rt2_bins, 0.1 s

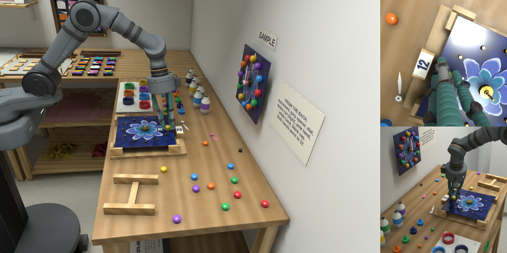R 649 -13 54, 16 -21 -96, -42 -90 12, 28. Camera 551 -884 591, 18 83 -52, 98 -17 6

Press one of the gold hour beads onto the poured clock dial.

0 128 128 126 128 128 128 217
